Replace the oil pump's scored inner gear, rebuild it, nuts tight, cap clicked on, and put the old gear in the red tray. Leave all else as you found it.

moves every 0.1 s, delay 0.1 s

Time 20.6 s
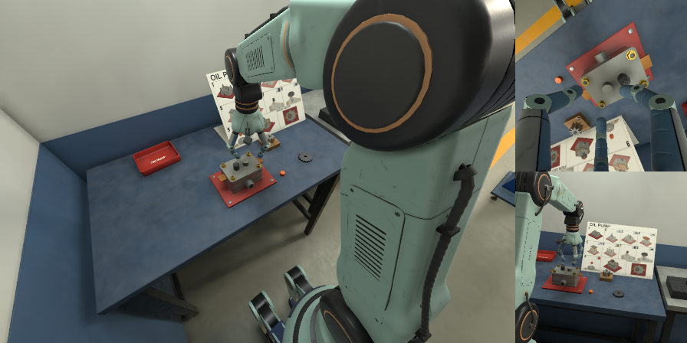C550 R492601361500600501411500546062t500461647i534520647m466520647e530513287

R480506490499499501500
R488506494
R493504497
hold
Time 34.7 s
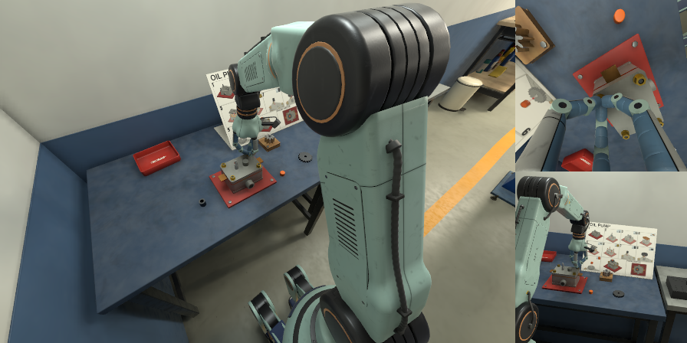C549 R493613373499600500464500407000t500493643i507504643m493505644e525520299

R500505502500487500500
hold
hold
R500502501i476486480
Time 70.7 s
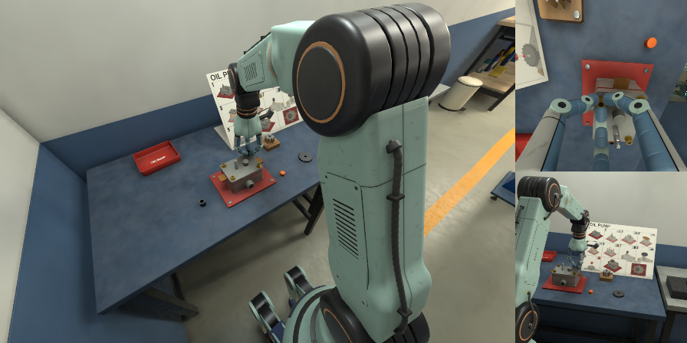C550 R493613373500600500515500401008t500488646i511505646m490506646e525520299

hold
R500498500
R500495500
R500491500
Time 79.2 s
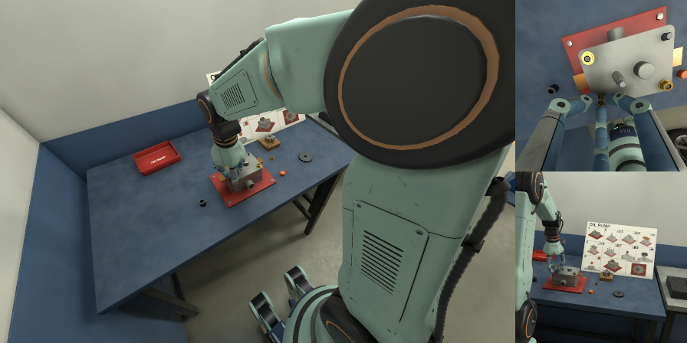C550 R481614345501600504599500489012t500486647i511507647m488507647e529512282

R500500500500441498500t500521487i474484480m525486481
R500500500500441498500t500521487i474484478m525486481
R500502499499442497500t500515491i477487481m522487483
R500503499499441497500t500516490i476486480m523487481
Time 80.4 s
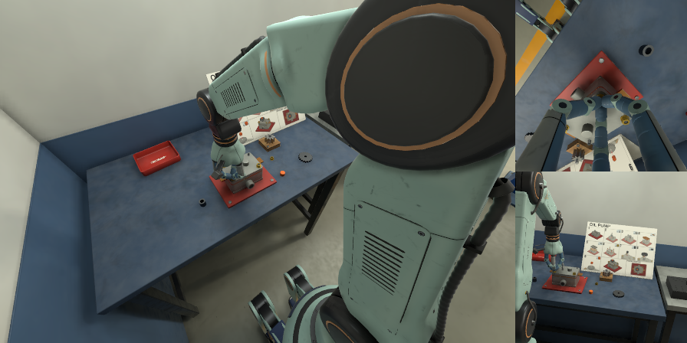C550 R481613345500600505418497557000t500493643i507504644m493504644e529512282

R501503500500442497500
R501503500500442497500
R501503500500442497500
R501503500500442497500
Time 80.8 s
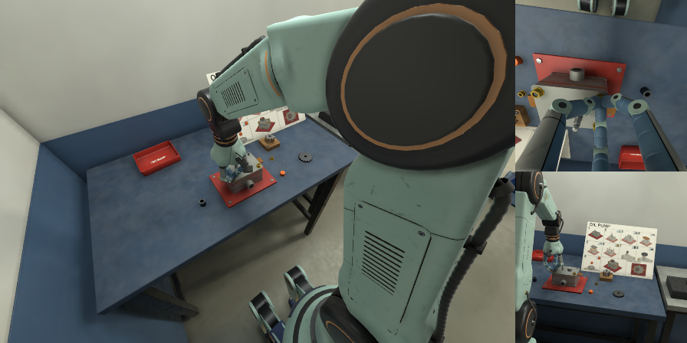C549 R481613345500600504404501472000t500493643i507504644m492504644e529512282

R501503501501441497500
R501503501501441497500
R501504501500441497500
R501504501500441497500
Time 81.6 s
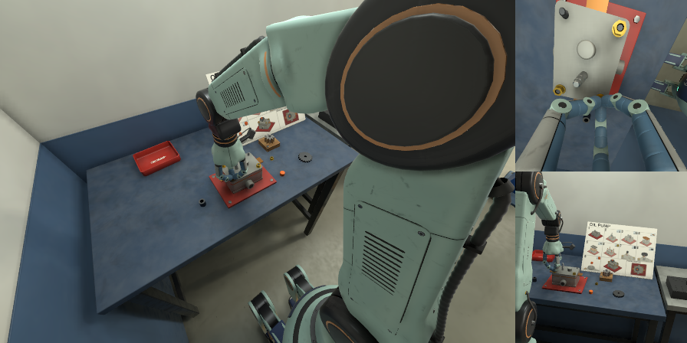C549 R481613345501600504532504405000t500492643i507504644m492504643e529512282

hold
R500503501i475486479m524487480
R500501501t500511493i482490486m517491487
R500499501500504500500t500499500i497498497m503499498
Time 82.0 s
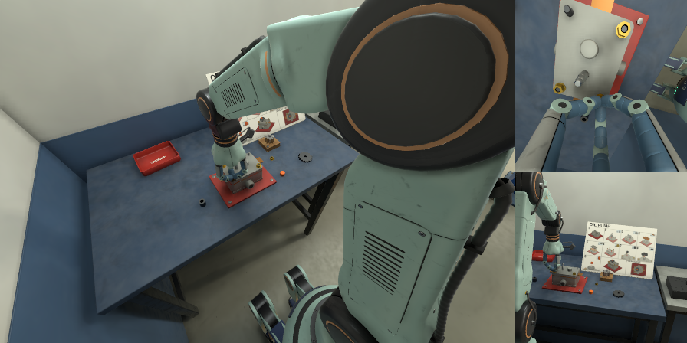C549 R481613345501600504534504406000t500492643i507504644m492504643e529512282

R500496501501525501500t500490503i508505502m493505502
R500494501502548502500t500489504i510506503m491506503
R500491500502557502500t500492503m491505503
R499490500501560503500i504503502m496502502
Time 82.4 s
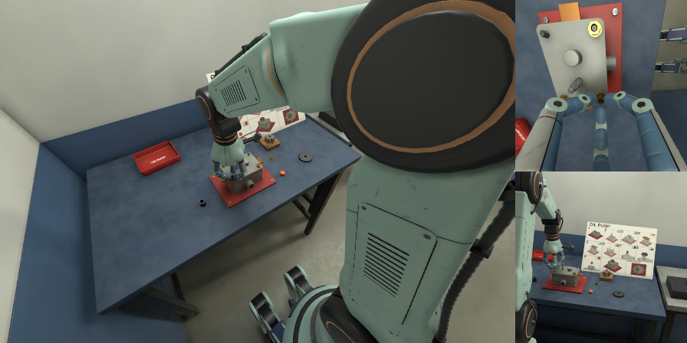C550 R482611345501600506487506401017t500483646i514508646m486508646e530511281

R499493500500560504500
R500498500500559503500
R500500500500559503500
R500501500500560504500
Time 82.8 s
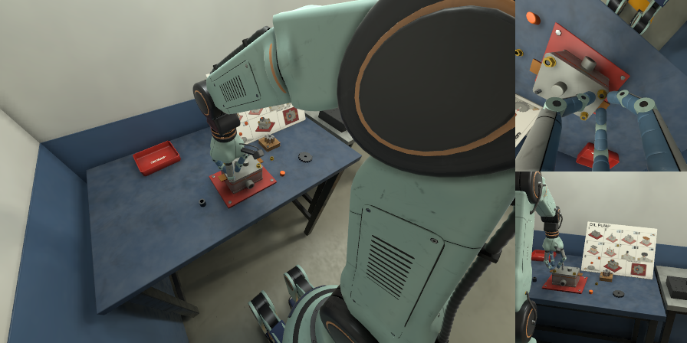C550 R481609345501600506414504449022t500482647i516510647m484509647e530511280

R500500500500559504500
R500500500500559503500
R500500500500560503500
R500500500500560503500
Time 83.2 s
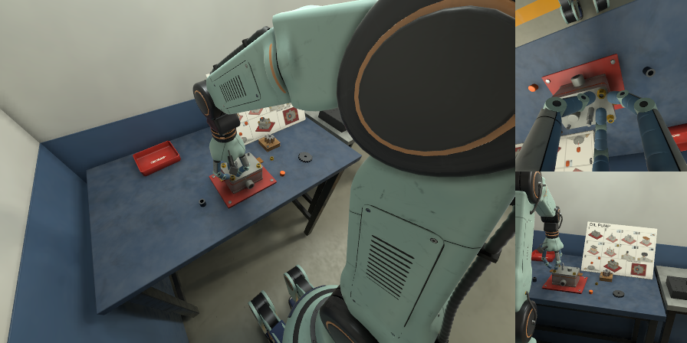C550 R481609345501600506406499535022t500482647i516510647m484509647e530511280

R500500500500559504500
R500500500500559504500
R500500500500559503500
R500500500500559503500
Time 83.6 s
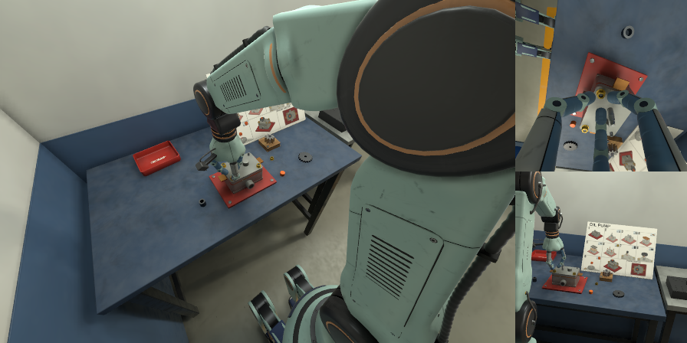C550 R481609345501600506468495595021t500482647i516510647m484509647e530511280

R500500500501560503500
R500500500501559503500
R500500500500558504500
R500501500500559504500
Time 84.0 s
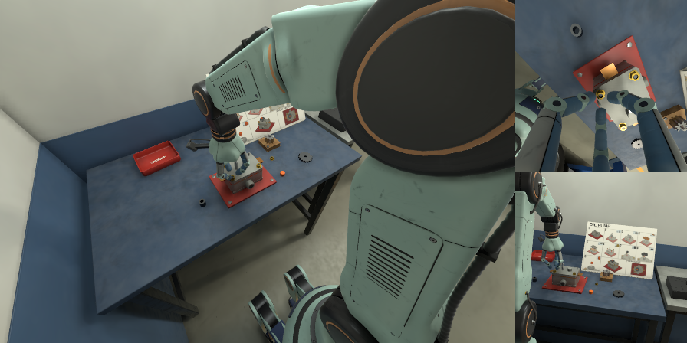C550 R481609345501600506545494589021t500482647i516510647m484509647e530511280

R500506500500559503500
R500510500501559503500
R500511500501560503500
R500510499500556503500
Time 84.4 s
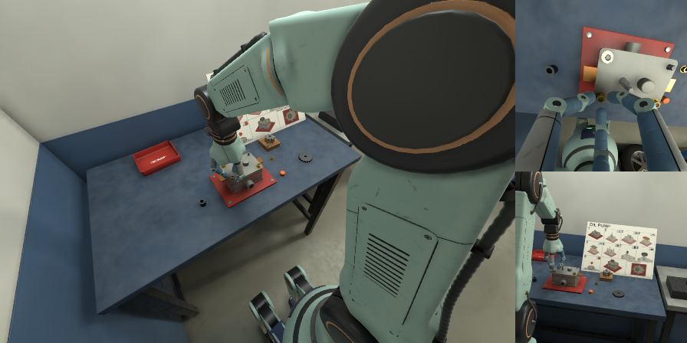C550 R481612345501600506600498510021t500482647i516510647m484509647e530511281

R500506500500534502500
R500502500500512501500
hold
hold
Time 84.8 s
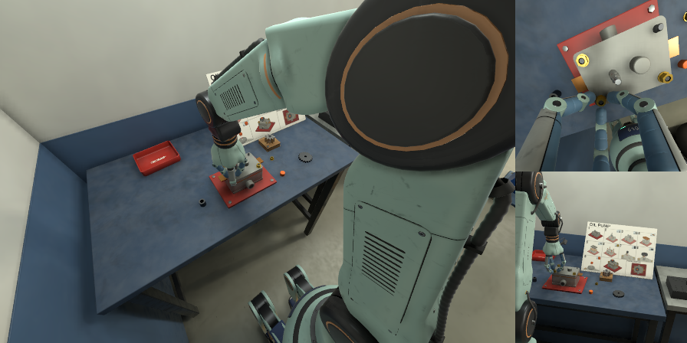C550 R481614345501600506595501468021t500482647i516510647m484509647e529512282

R500500500500498500500t500505500i495497500m505497500
R500500500500492499500
R500500500500473498500t500505500i495497500m505497500
R500500500500453498500t500504498i494496497m506497497
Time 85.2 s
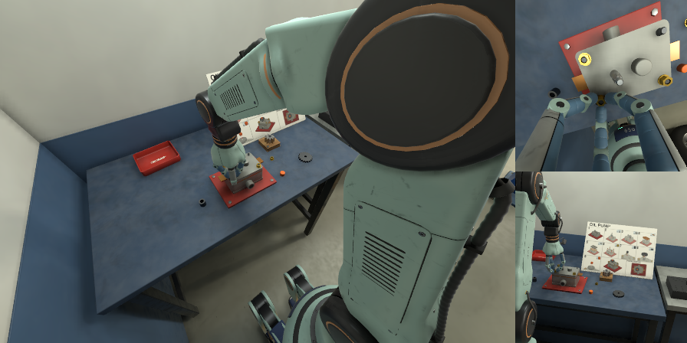C550 R481614345501600506598500478013t500486647i512508647m488507647e529512282

R500500500500443497500t500511494i486491491m514492491
R500500500500441497500t500517490i479487484m521488485
R500500500500440497500t500515491i481488486m519490487
R500500500500441497500t500516491i479487485m521489486
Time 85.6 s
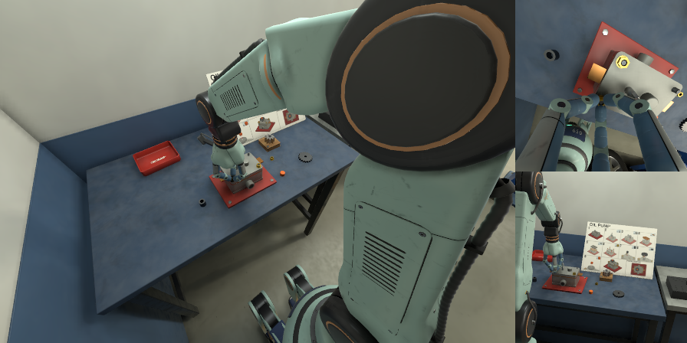C550 R481614345501600506581496559008t500488645i510507646m490505646e529512282

R500499500500441496500t500518489i477485483m524487483
R500499500500441496500t500519489i476485482m525487482
R500500500499441496500
R500500500499441497500
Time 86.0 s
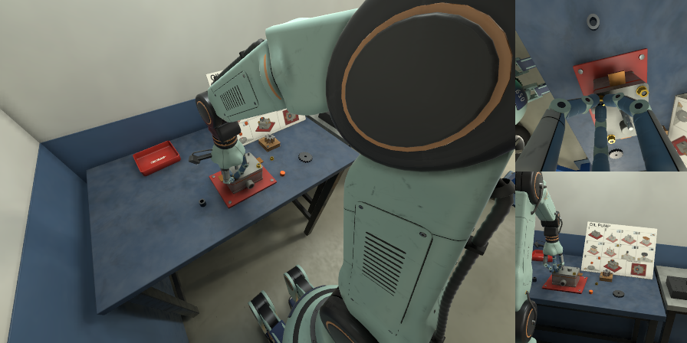C550 R481614345501600506505494600007t500489645i509507646m490505646e529512282

R500500500500442497500
R500499499500441497500
R500499499500441496500
R500500500500441496500i478484482m524487482
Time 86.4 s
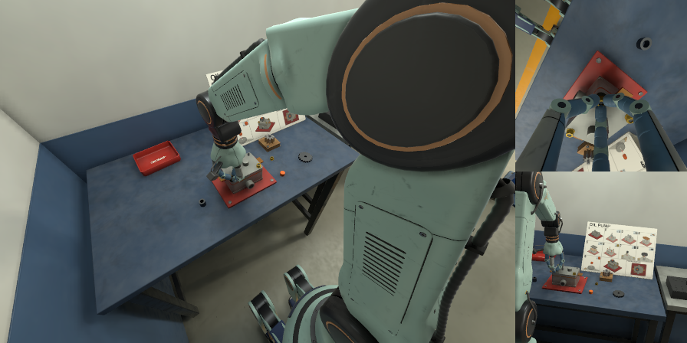C550 R481614345501600506426496567007t500489645i509507645m490505646e529512282

R500500500500441496500
R500500500499440497500
R500500500499440497500t500518489i478485483
R500500499500442496500
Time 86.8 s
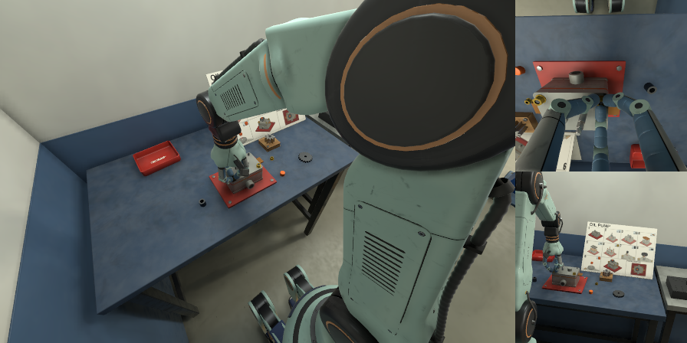C550 R481614345501600506401502484007t500489645i509506645m490505646e529512282

R500499499501441496500
R500500500500441497500
R501500500500441497500
R501500500500442496500
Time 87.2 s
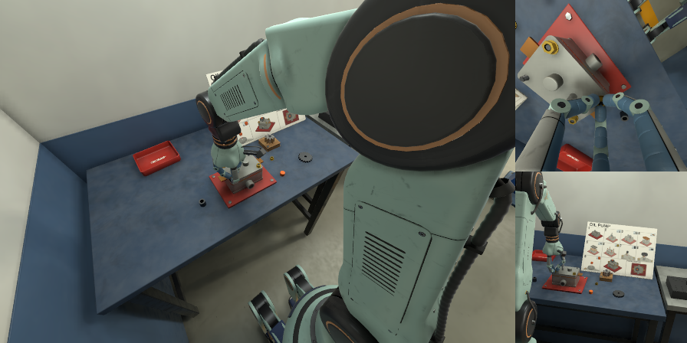C550 R481614345501600506450506414007t500488645i509506645m490505645e529512282

R500500500500441496500t500519489i477485483m525488482
R500500500500445497500
R501500500500465498500
hold
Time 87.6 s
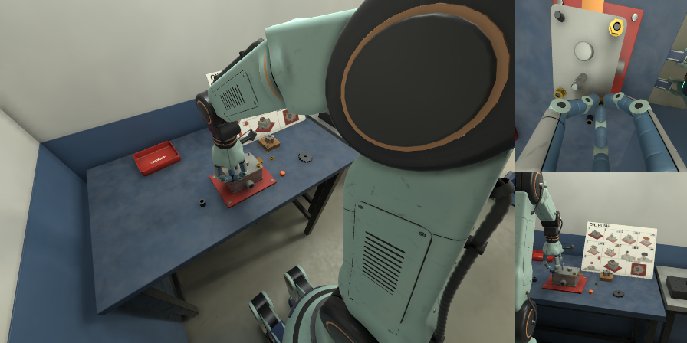C550 R481614345501600506529506405007t500488645i510506645m490505645e529512282

hold
R500500500500500500500
Ri478485484
Rt500514492i483488488m519490488
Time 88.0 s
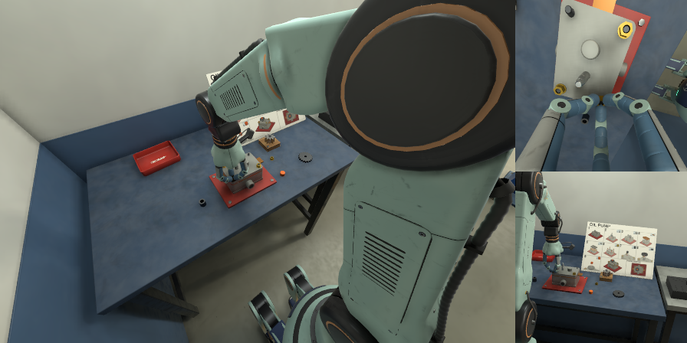C550 R481614345501600506534505406007t500488645i510506645m490505645e529512282

R501498500t500505498i494496497m507496497
R501495500500504500500t500499500i500501500m499500500
R500494500500525502500t500497500i502502500m498501500
R500493500500547503500t500496499i503502499m498502499
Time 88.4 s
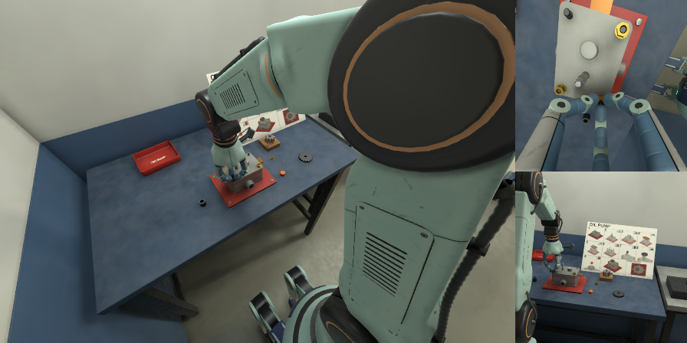C550 R481613345501600506527506404009t500487646i510506646m489506646e529512282

R500492500500557503500t500497500i504502500m497502500
R499490500500559503500t500498501i504502501m497502501
R500493500500559503500t500498501m497502501
R500498500500559503500
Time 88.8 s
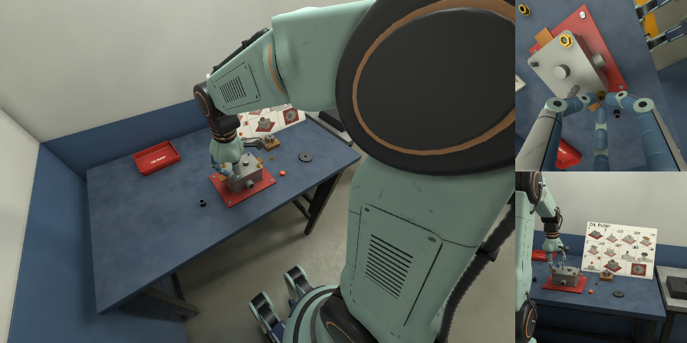C550 R481610345501600506455506411016t500484646i514508646m486508646e530511281

R500500500500560503500
R500500500501560504500t500499500i501500500
R500500500501559504500
R500500500500560503500
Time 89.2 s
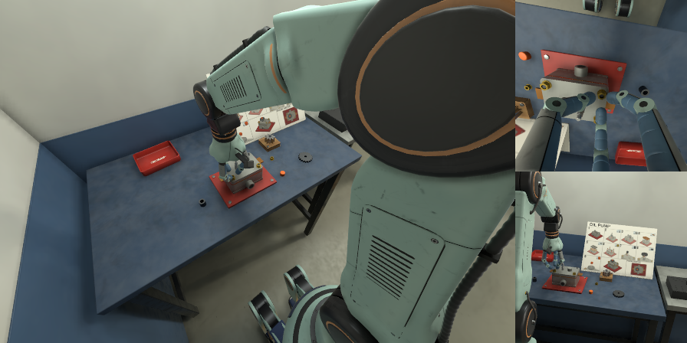C550 R481609345501600507400501491020t500482646i515509646m484509647e530511280

R500500500500559503500
R500500500500559504500
R500500500500559504500
R500500500500560503500
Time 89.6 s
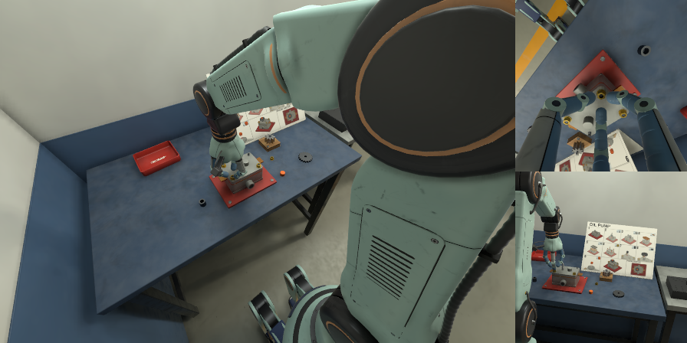C550 R481609345501600506430496572021t500482646i516509646m484509647e530511280

R500500500500559503500
R500500500500559504500
R500500500501559504500
R500500500501560503500
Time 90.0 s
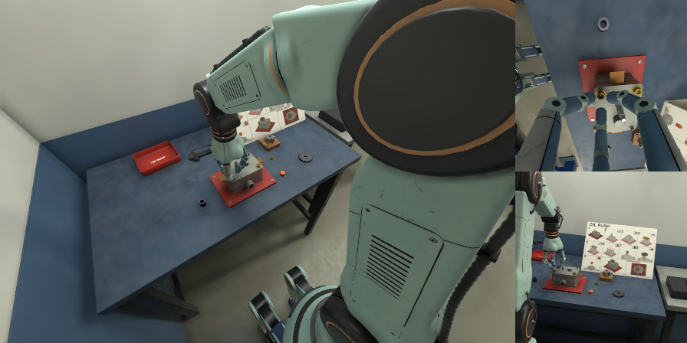C550 R481609345501600506513494599021t500482646i516509646m484509647e530511280

R500500500500559503500
R500501500500558504500
R500506500500559504500
R500510500500559503500
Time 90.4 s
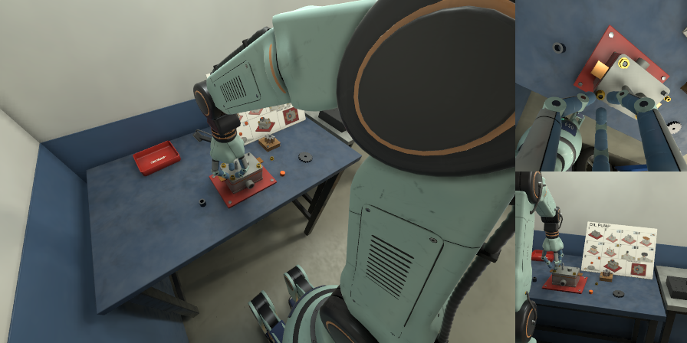C550 R481609345501600506585496552021t500482646i516509646m484509647e530511280

R500511500500559503500
R500510500501556503500
R500506500501535502500
R500502500500512501500
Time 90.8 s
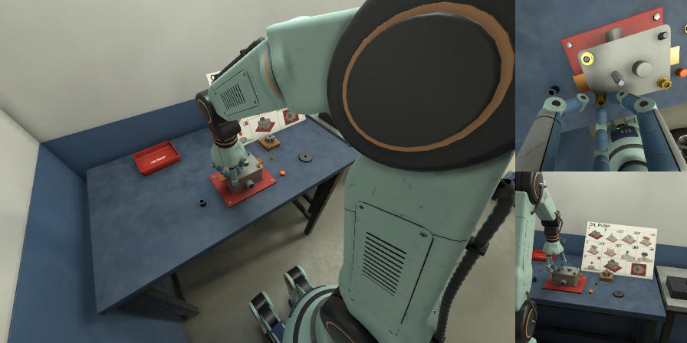C550 R481614345501600506596501472021t500482646i516509646m484509647e529512282

hold
hold
R500500499500497499500t500504500i496498500m504497500
R500500499500492499500
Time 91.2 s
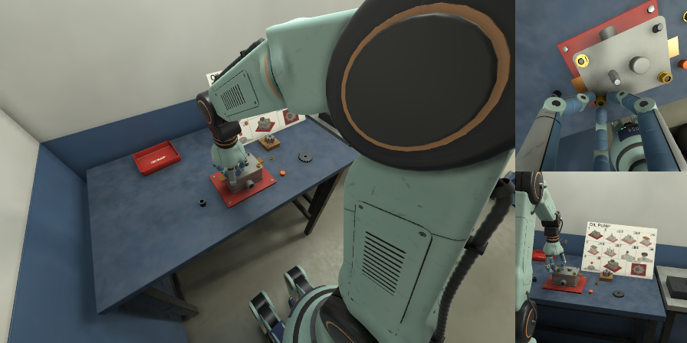C550 R481614345501600506595501468021t500482646i516509646m484509647e529512282

R500500500500473499500t500504500i496498500m505497500
R500500501500452498500t500501500i499499500m502499499
R500500500500443497500t500505497i493496496m508496495
R500500500500441496500t500506497i492495495m508496495
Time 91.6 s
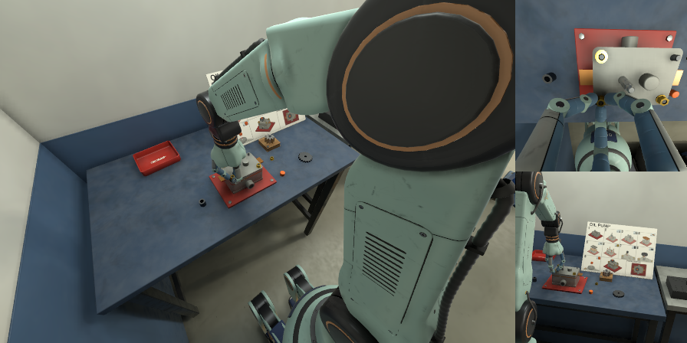C550 R481614345501600506598498519013t500485647i512507647m488506647e529512282

R500500500500441496500t500508497i491494495m510495495
R500500500499442497500i491494495m510495495
R500500500499442497500t500508496i490493494m511494494
R500500500500441497500t500508496i488492493m512493493
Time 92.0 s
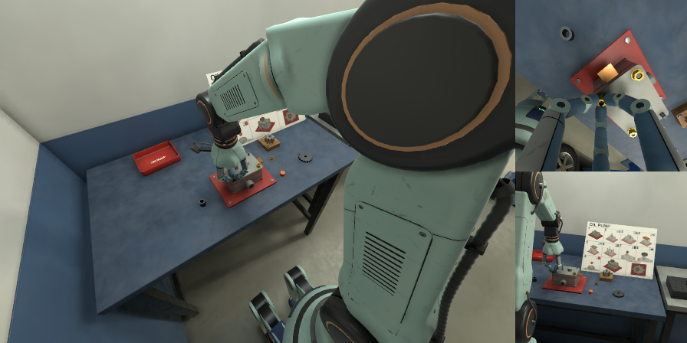C550 R481614345501600506548494588009t500487646i511507646m490506646e529512282

R500500500500441497500t500509495i487492492m513493492
R500500500500441496500t500510495i486492492m514492492
R500500500500441496500i485491491m515491491
R500500499500442497500t500511494i484491490m516490490
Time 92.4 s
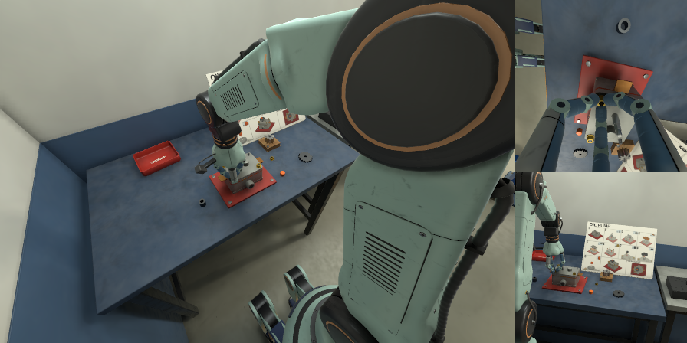C550 R481614345501600506472494596008t500488645i511507646m490506645e529512282

R500500499499441497500t500512494i483490489m517490489
R500500499500441496500t500513493i483489489m518490488
R500500500500441496500t500513493i482489488m519489487
R500500499500441496500t500514492i481488487m520489486
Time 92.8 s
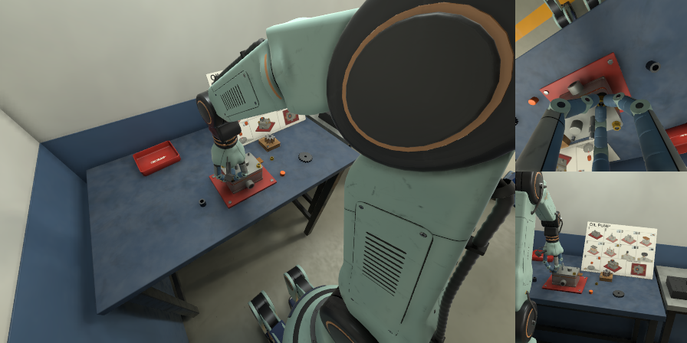C550 R481614345501600506404499528008t500488645i510507645m490505646e529512282

R500500499500441496500t500515492m521488485
R500500500500442497500t500516491i480488486m523488484
R501500500499442497500
R501500500500442496500t500518490i479487485m524487483
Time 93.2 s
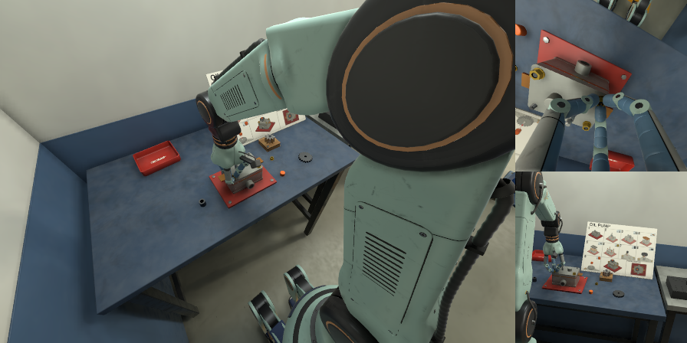C550 R481614345501600506418504444007t500488645i509506645m490505646e529512282

R500500500500440496500t500518489i478487483m525487481
R500500499500441497500t500519489i477486483m526486481
R501500500500442497500t500520488i476486482m527486480
R501500500500446497500
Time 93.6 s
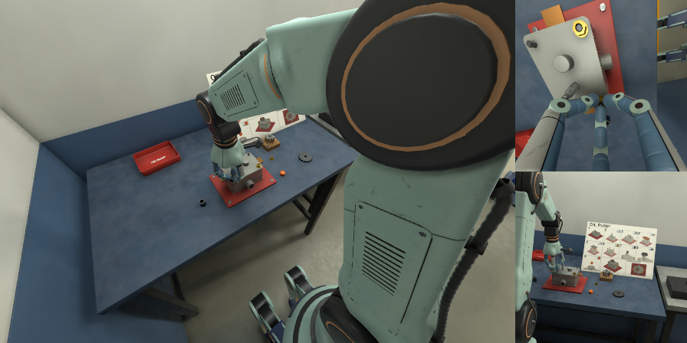C550 R481614345501600506492506400007t500488645i509506645m490505645e529512282

R500500500500466498500t500521487i475485480m528485478
R500500500500487499500
Rt500519489i477487484m525487482
Rt500515492i482490489m520490487
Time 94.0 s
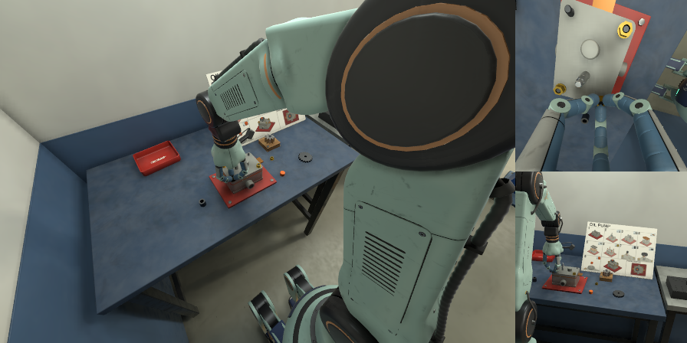C550 R481614345501600506534505406007t500488645i510506645m490505645e529512282

Rt500511494i486492492m515492491
R501498500t500504498i495497497m506497497
R501495500500505500500t500499500i500500499m499500500
R500494500500525501500t500497500i502502500m498501500
R500493500501547503500i503502500m498501500
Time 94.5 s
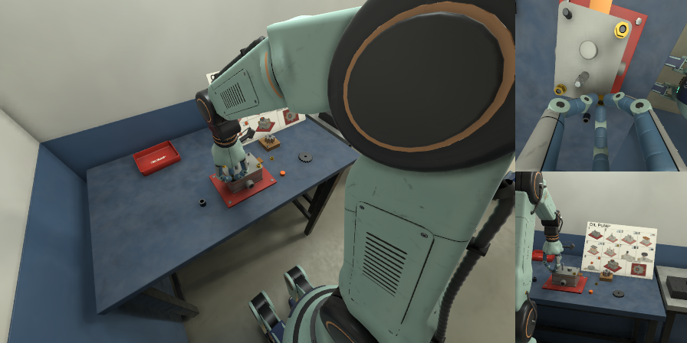C550 R481613345501600506526505404010t500487646i510506645m488506646e529512282

R500491500501557503500m498501499
R500490500500559503500t500498500i503501500m497502500
R500494500500559504500i503501501m497502501
R500498501500559504500t500498500
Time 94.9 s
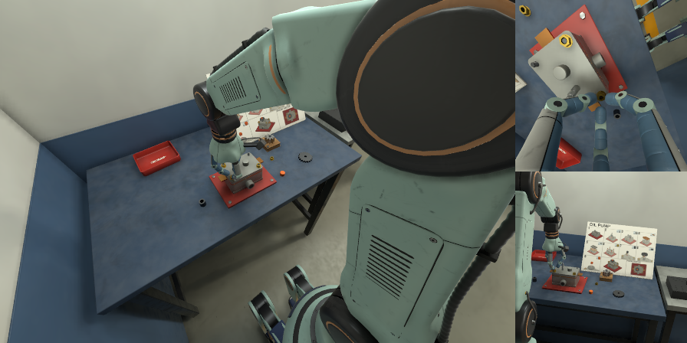C550 R481609345501600506445506417016t500484646i514508645m486507645e530511280

R500500500500560503500t500498501m499502501
R499500500500560503500
R499500500500559503500m499501500
R500500500500559504500
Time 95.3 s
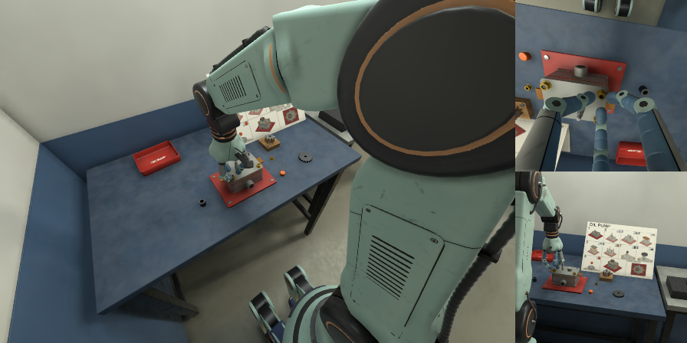C550 R481609345501600506400502491020t500481647i515509646m485509647e530511280

R501500500500559504500
R501500500500560503500
R500500500500560503500
R499500500500559503500
